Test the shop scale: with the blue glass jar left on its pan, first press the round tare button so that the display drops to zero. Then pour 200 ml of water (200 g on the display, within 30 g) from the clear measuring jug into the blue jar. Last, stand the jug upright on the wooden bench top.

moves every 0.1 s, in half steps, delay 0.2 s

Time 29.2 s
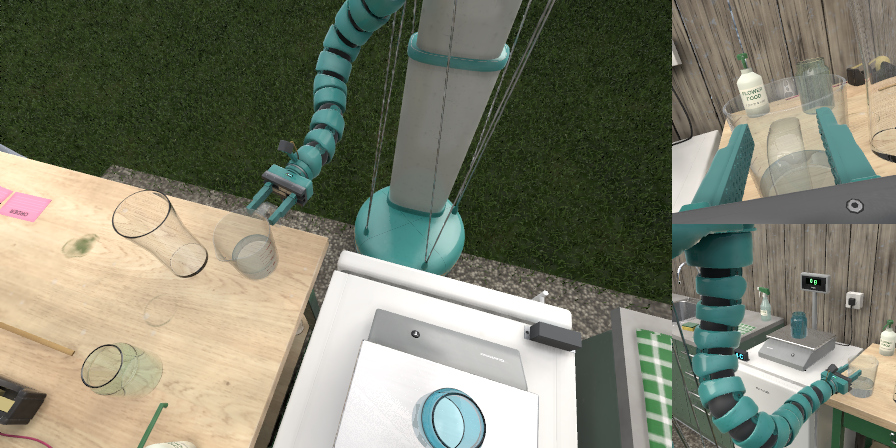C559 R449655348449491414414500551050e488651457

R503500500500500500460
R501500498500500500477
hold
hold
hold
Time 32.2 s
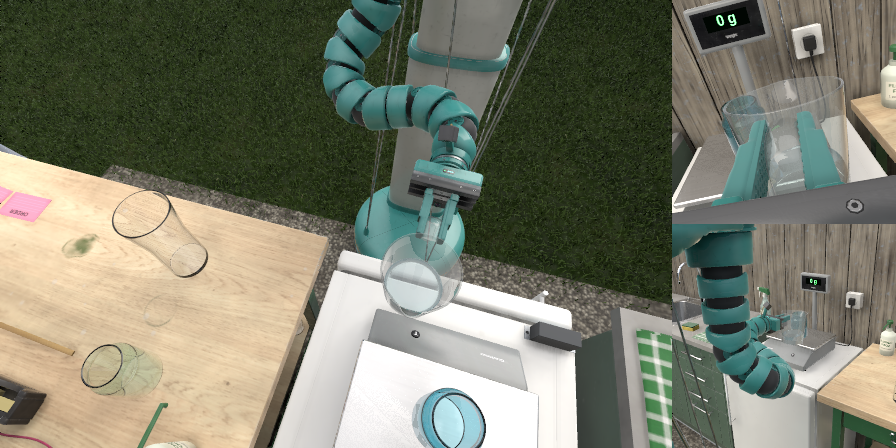C559 R534619311465507406406500535022e516632399

R546470445527494490500
R520472450531496488500
R498472456531498488500
R490472460530500490500
R489474464526500492500
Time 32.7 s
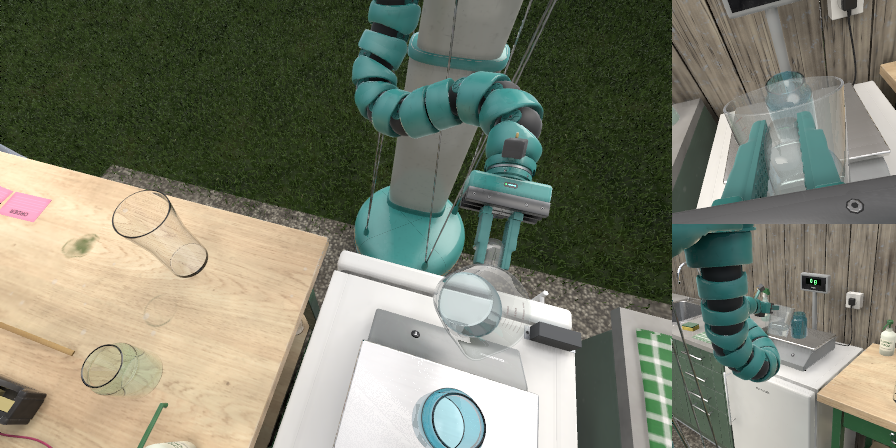C559 R547613296471535411405500531022e532619381

R492478471523500492500e504442448
R494480481516500495500e497452460
R497482488510500497500
R498492496504500498500
R500496500
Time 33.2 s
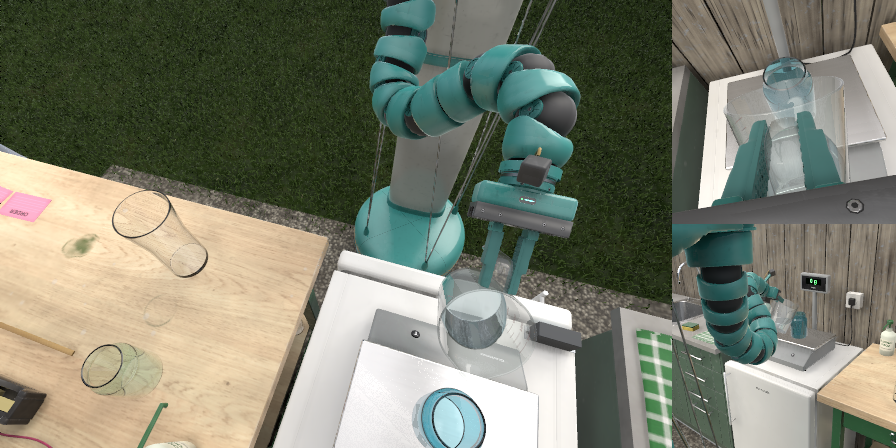C559 R545608287474557422405500531022e534606369

R502498501500500500500
hold
R500494500
R496490485510500497500
R490488467520500493500
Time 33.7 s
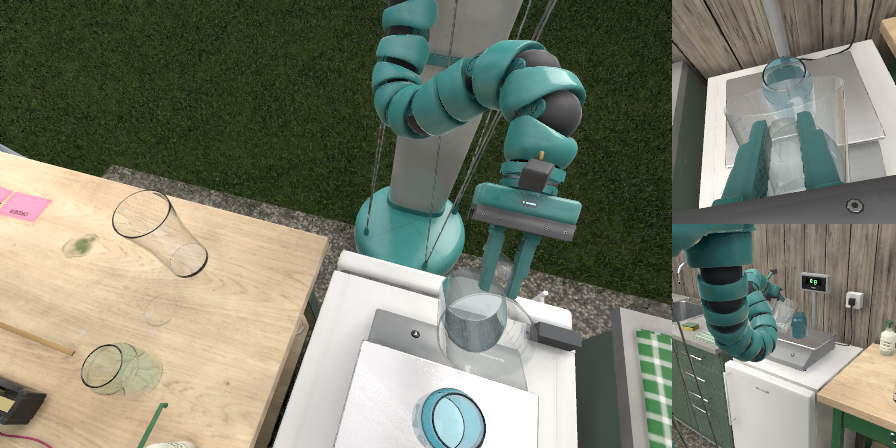C559 R544608287475558423405500531022e534605368

R490488457524498491500
R490494457527498490500
R490492463526500492500
R492488467526500492500
R493486472526498492500e523416460
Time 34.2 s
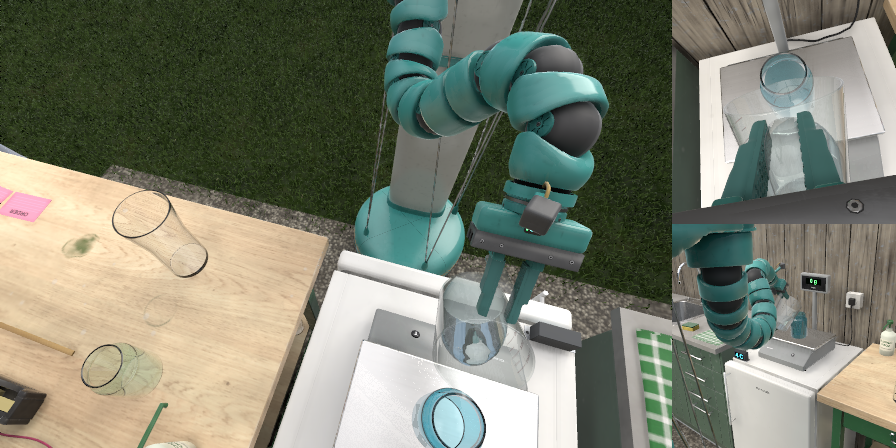C559 R541607277480575437405500531022e537591355

R496484479524500491500
R497486490515500494500
R502490497507498498500
R500496500506500499500
R500494500506500499500e518474493
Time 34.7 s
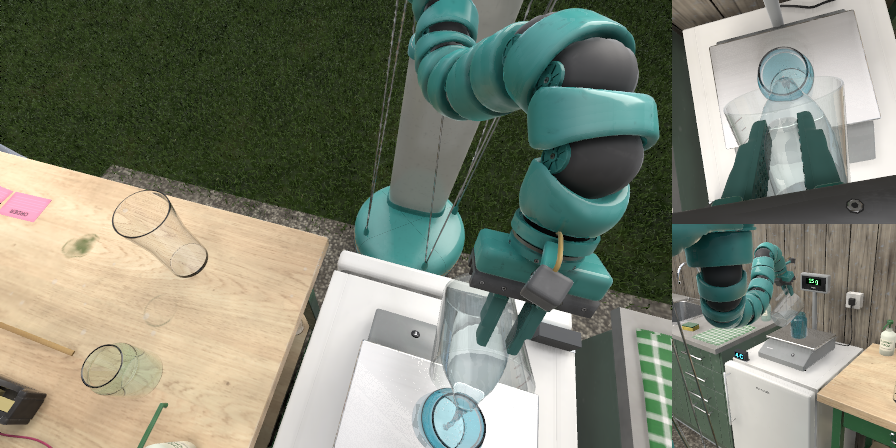C559 R539605270486587453405501530022e542576348

R502492501504500498500
R502494501504500498500
R498496499506500499500
R498496499506500499500
R501492498504500498500
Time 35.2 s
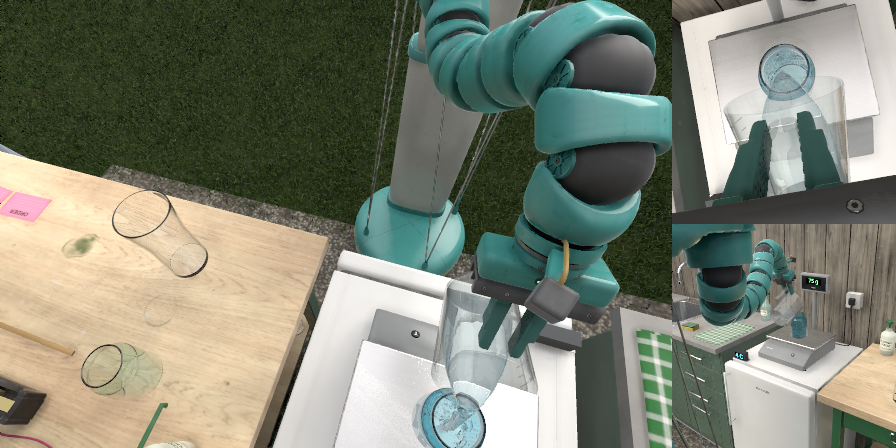C559 R539605269487589456405501530022e544571346

R500492500504500498500
R500494500504500498500
R500496497506500499500
R500494497506500499500
R501490498504500498500
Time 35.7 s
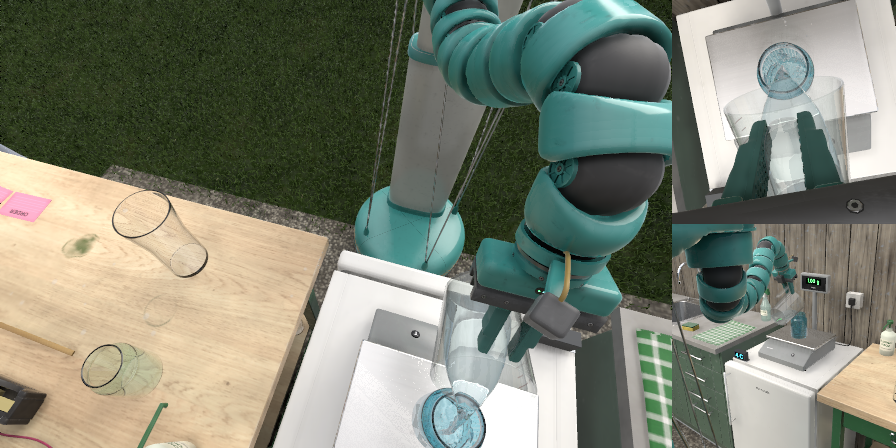C559 R538604268488591460405501530022e546567344

R500492500504500498500
R500496500506500499500
R498496499506502499500
R500494497504500498500
R498494499505500496500
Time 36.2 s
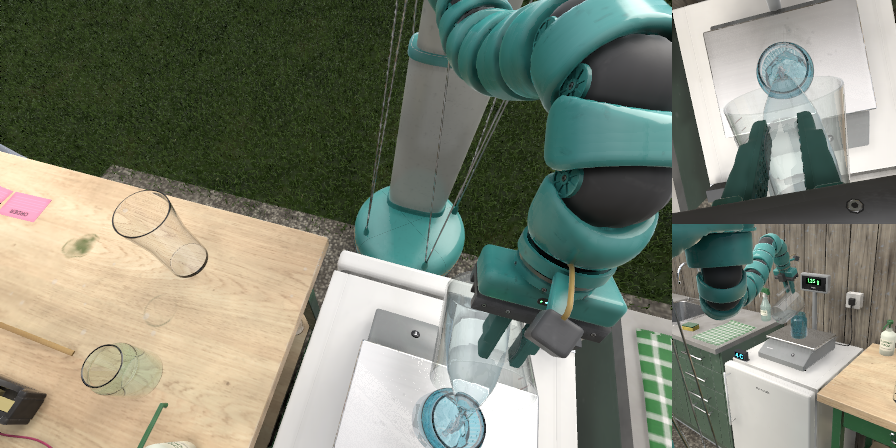C559 R538604267489593464405500530022e547561342

R500494500507500498500
R500494497506500499500
R500494497504500498500
R500494497504500498500
R500494500504500498500
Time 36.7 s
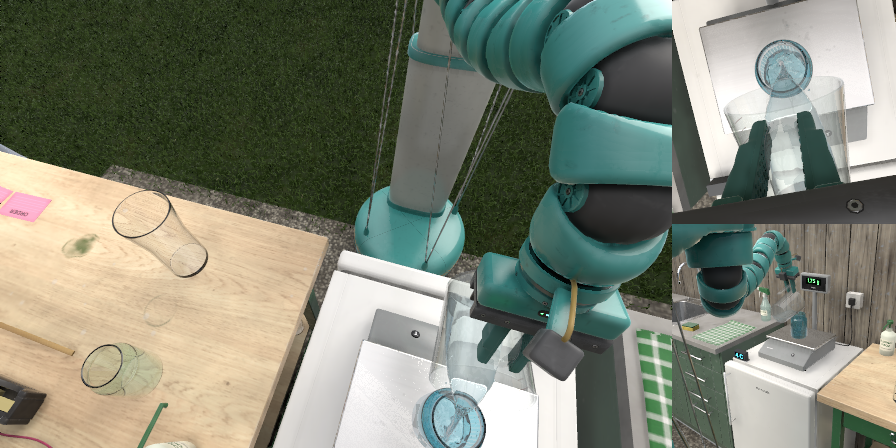C559 R538603266490594468405500531022e547556340

R503502510496500499500
R506508519486502505500
R506506525478502509500e501584546
R508506526478500509500e490576547
R505508526478500509500e474572548
